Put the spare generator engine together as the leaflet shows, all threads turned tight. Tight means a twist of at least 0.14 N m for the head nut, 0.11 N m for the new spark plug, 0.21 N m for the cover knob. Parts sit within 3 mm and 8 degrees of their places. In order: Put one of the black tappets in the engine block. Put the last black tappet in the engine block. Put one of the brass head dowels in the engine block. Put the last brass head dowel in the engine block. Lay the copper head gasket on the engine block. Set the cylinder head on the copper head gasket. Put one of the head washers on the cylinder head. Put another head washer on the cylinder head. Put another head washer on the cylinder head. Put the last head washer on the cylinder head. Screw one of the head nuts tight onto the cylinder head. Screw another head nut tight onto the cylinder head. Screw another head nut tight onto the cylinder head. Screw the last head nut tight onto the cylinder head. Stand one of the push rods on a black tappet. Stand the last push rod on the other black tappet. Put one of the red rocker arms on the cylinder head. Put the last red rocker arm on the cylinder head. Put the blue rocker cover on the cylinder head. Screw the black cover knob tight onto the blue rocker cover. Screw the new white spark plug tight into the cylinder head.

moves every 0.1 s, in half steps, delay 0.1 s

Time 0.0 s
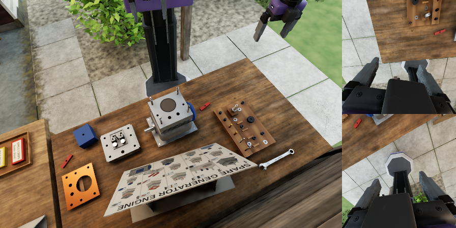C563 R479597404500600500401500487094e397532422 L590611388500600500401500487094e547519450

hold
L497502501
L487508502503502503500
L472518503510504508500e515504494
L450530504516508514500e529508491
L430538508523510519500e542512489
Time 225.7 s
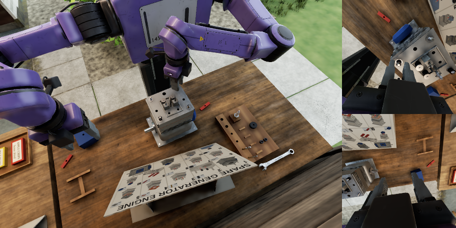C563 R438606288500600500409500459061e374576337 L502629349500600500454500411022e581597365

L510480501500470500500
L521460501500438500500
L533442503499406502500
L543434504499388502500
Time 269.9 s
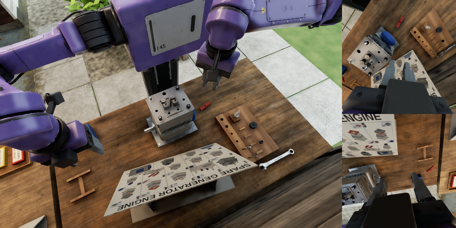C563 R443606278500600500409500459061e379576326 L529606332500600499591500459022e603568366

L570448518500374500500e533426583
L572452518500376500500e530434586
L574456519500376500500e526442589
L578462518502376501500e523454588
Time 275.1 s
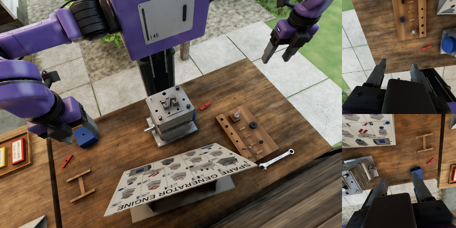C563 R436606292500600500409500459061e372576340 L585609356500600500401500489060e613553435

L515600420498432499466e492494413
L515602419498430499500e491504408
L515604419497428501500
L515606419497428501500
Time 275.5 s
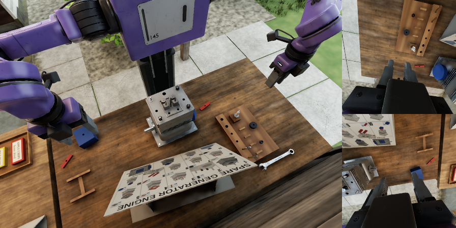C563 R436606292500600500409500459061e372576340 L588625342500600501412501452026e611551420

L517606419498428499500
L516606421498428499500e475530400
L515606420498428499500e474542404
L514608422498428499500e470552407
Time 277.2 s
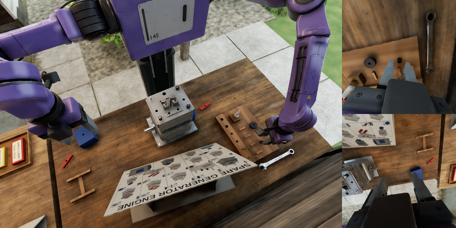C563 R436606292500600500409500459061e372576340 L594674308500600500504500400026e596572378

L499532497
L499542497
L501542498500502500500
L500528500
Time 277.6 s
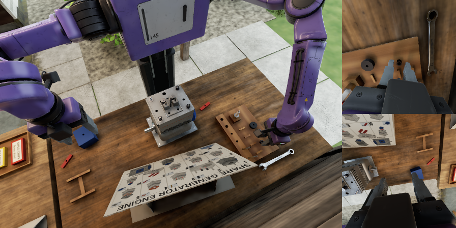C563 R436606292500600500409500459061e372576340 L594678308500600500503500400026e595575377

hold
hold
hold
L500500500500500500494
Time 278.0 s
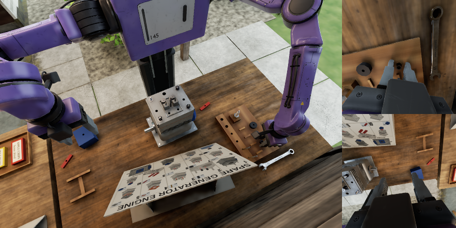C563 R436606292500600500409500459061e372576340 L594681308500600500502500400026e594577376

hold
L500500500500500500494
hold
L500500500500500500495
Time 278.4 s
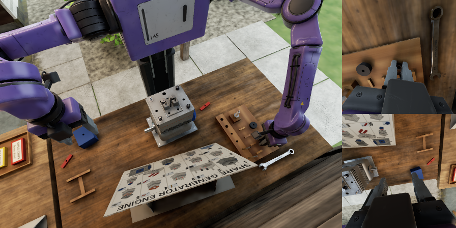C563 R436606292500600500409500459061e372576340 L594681308500600500502500400014e594577376

hold
hold
hold
L500500500500500500496e504504506
Le511514510
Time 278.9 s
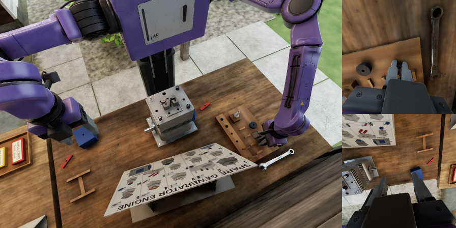C563 R436606292500600500409500459061e372576340 L594681308500600500502500400012e594577376

Le514518513
L500494500
L502484501
L495470509
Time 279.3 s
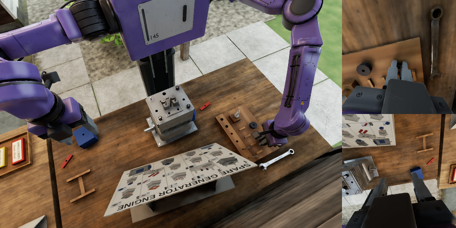C563 R436606292500600500409500459061e372576340 L594681308500600500502500400012e596580378

L483454526500502500500
L467440546500504500500
L452430566500506500500e529422550
L439424579500508500500e527418558
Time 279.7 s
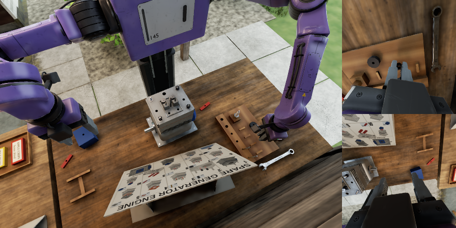C563 R436606292500600500409500459061e372576340 L591673312500600499501499400012e598573381

L427422585502510501500e520420558
L421422583502510501500e511422554
L414422578502508501500e503428547
L411426575502508501500
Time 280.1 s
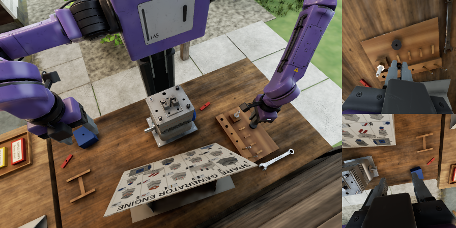C563 R436606292500600500409500459061e372576340 L579660326500600499496499400012e602559390

L406426571502508501500
L403430568502510501500
L398430562502508501500e476444519
L392434556502508501500e471448511
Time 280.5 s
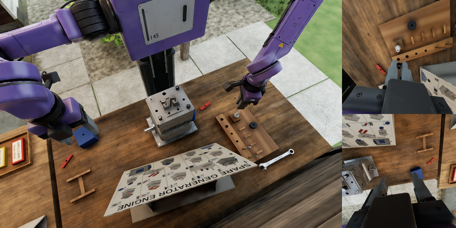C563 R436606292500600500409500459061e372576340 L563648338500600499491499400012e601547397

L388436548502508501500e464452500
L384438543502510501500e453450490
L380440535502510501500e444452483
L376444527501510503500e437456474
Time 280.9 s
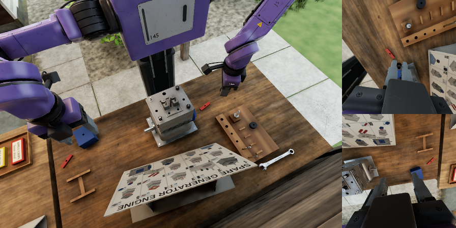C563 R436606292500600500409500459061e372576340 L545637346501600499486499401012e595538398

L373448520501508503500e428460469
L370452510501508503500e408452466
L368458501502508501500e396456464
L365462492500508500500e382456468
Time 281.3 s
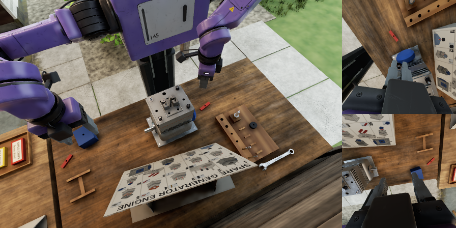C563 R436606292500600500409500459061e372576340 L524628349500600500481500402012e583531394

L364468485499510502500e385472467
L364472477499510502500e391488461
L365480469501510503500e398506452
L370486460501508503500e403520450
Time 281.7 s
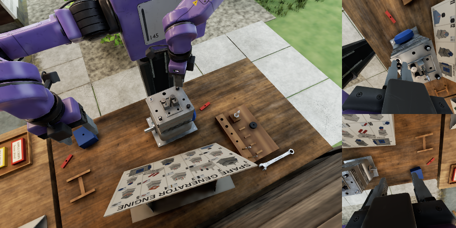C563 R436606292500600500409500459061e372576340 L502623347501600500476500403012e563525388

L376496453499508502500e405530451
L393504455499506502500e421538452
L417510463499506502500e446544454
L447512476e472540463
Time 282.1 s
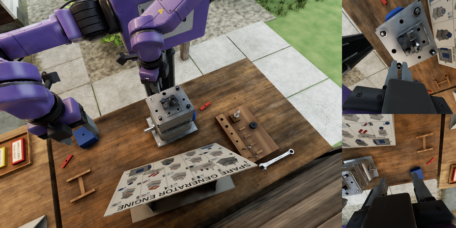C563 R436606292500600500409500459061e372576340 L482622340501600500472501404012e547529380

L473508486e489526477
hold
hold
hold
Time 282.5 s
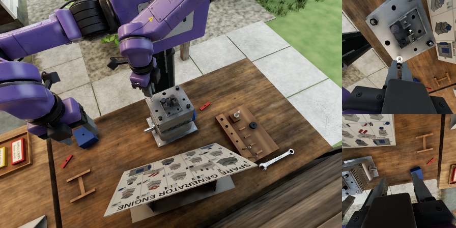C563 R436606292500600500409500459061e372576340 L477624337500600500470500404012e544534375

hold
hold
hold
L500510500
L500518500
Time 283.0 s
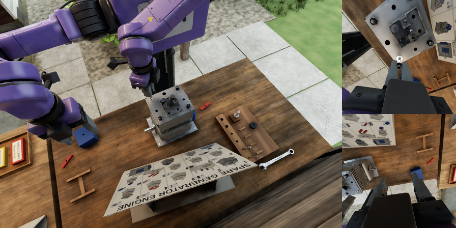C563 R436606292500600500409500459061e372576340 L477624337500600500470500405012e544534375

L498526499e499514489
L498526499e503518486
L498522499e503516486
L501520498e501512492
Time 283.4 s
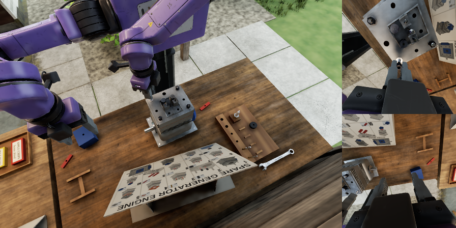C563 R436606292500600500409500459061e372576340 L477627337500600500470500405012e543536373

L500520500e498508493
L500522500e496508494
Le498506495
hold
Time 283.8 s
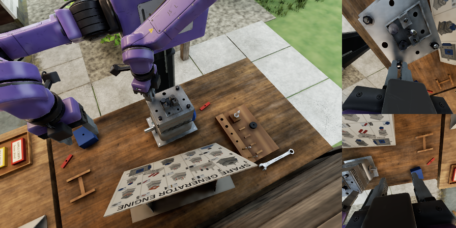C563 R436606292500600500409500459061e372576340 L477631337500600500470500405012e543538372

L500502500
hold
hold
L500502500498546499500
L500502500498592499500e529534476
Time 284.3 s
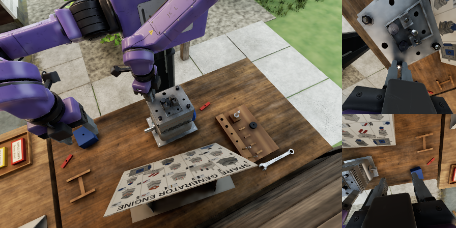C563 R436606292500600500409500459061e372576340 L477632337500600500470500405012e543538372

L500502500500630500500
L500502500500640500500e546560465
L500502500502642501500
L502502501500644500500e538566471
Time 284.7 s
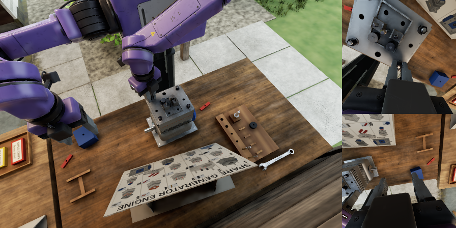C563 R436606292500600500409500459061e372576340 L477632337500600499421500439012e548544367

L502502501500644500500
L502502501500644500500e530572474
L502502501500642500500
L502502501500642500500e522570480
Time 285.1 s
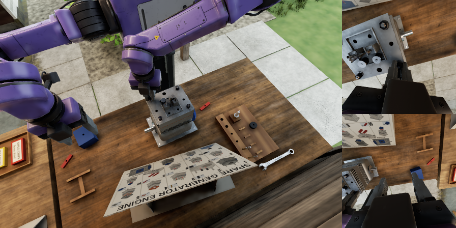C563 R436606292500600500409500459061e372576340 L477632337500600499401500517012e554555363

L502502501500642500500
L502502501500642500500e513570486
L502502501500642500500
L502502501500642500500e510572491
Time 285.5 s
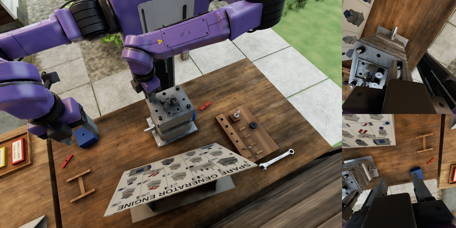C563 R436606292500600500409500459061e372576340 L477632337500600500446500584012e557566360

L503502499500642500500
L503502499498642499500e502570494
L503502499498642499500
L503502499498642499500e496566499
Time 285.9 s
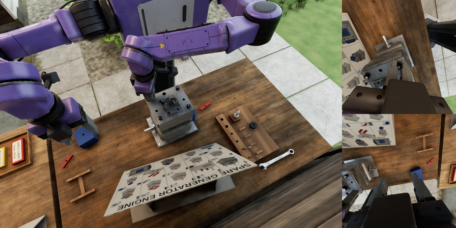C563 R436606292500600500409500459061e372576340 L477632337500600500526500597012e558577359

L501502498498642499500
L501502498498642499500e489568502
L501502498498642499500
L501502498500642500500e489564507
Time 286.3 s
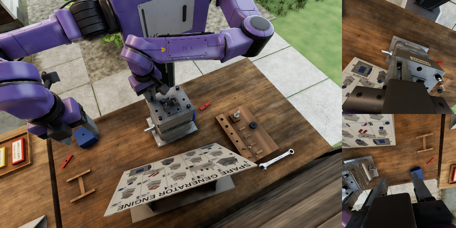C563 R436606292500600500409500459061e372576340 L477632337500600500589500546012e557587359

L501502498500642500500e487560508
L501502498500642500500
L501502498500642500500e489536507
L501502498500642500500e494520504
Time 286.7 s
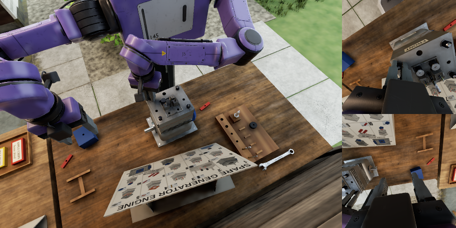C563 R436606292500600500409500459061e372576340 L477632337500600500594500466012e555597360

L500502500500642500500e499506502
L500502500500642500500e500502500
L500502500500642500500
L500502500500642500500
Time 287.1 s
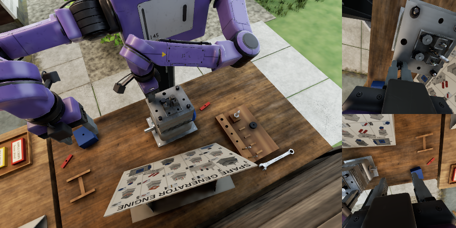C563 R436606292500600500409500459061e372576340 L477632337500600500538500408012e554599360

L500502500500642500500
L500502500500634500500
L500502500500596500500
hold
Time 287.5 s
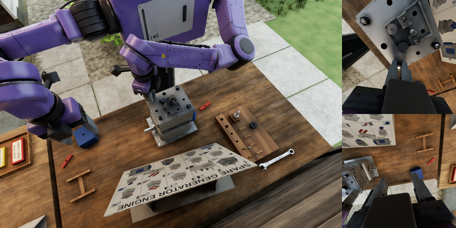C563 R436606292500600500409500459061e372576340 L477632337500600500459500409012e552604361

L500502500500518500500
hold
hold
hold
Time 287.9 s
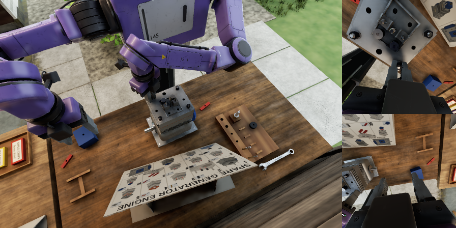C563 R436606292500600500409500459061e372576340 L477632337500600500439500421012e551606362

L500502500500498500510
hold
hold
hold
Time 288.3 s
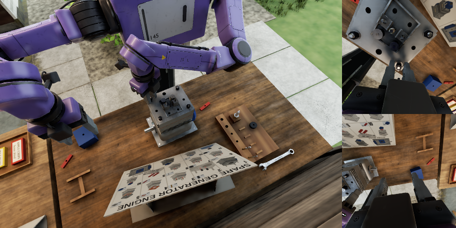C563 R436606292500600500409500459061e372576340 L477632337500600500439500421022e551606362

L500500500500474500500e502498501
L500498500500430500500
L500498500500388500500e518460489
L503498499500366500500
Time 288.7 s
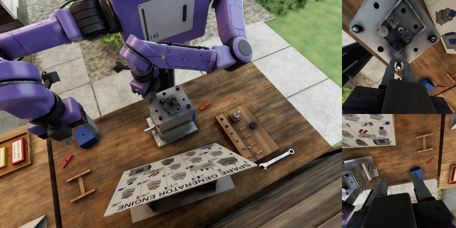C563 R436606292500600500409500459061e372576340 L477632337500600500458500409022e552605362

L502498501499360502500e521446488
L502498501499358502500
L500498500499356502500e513446492
L500498500500356500500
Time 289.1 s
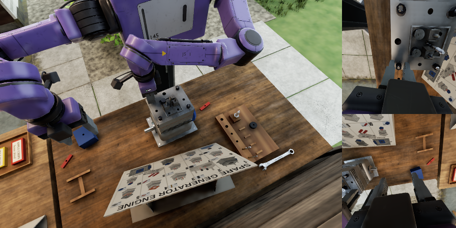C563 R436606292500600500409500459061e372576340 L477632337500600500537500407022e556596360

L500498500500356500500e508444494
L502498501500358500500
L502500501499358502500e506440500
L502498501499358502500
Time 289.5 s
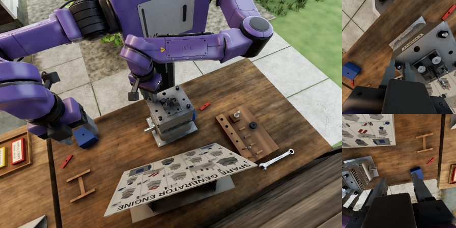C563 R436606292500600500409500459061e372576340 L477632337500600499594500466022e557586359

L500498500499356502500e499438502
L500498500502356501500
L499500502502356501500e498444506
L500500500502358501500
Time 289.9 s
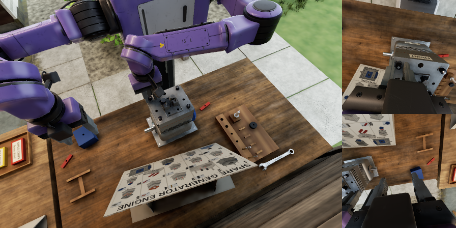C563 R436606292500600500409500459061e372577340 L477632337500600500588500547022e558575359

L499500502500358500500e490440509
L500500500500358500500
L500500500500356500500e485438514
L500498500500356500500
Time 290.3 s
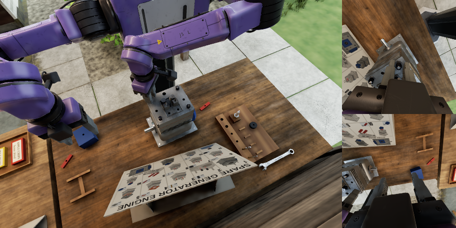C563 R436606292500600500409500459061e372576340 L477632337500600500524500597022e556564360

L500498500500356500500e481440519
L502498501500358500500
L502500501499358502500e475442523
L502500501499358502500
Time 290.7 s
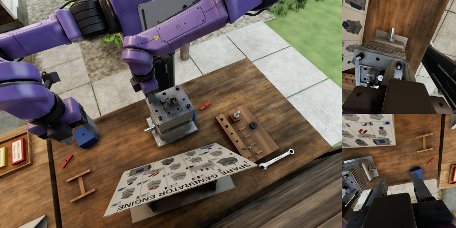C563 R436606292500600500409500459061e372576340 L477632337500600500444501583022e553553364

L500500500499358502500e465442528
L500500500502358501500
L500498500502356501500e460450531
L500498500500356500500e471464524
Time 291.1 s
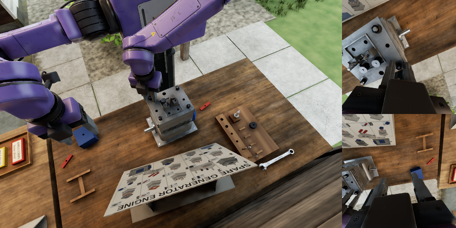C563 R436606292500600500409500459061e372576340 L477632337500600500401500514022e547543368

L500500500500356500500e485482512
L500500500500358500500e494494504
L502500501500382500500e500500500
L502500501500426500500
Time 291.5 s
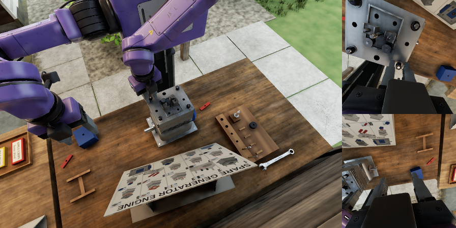C563 R436606292500600500409500459061e372576340 L477632337500600500423500436022e543538371

hold
L500500500
hold
hold
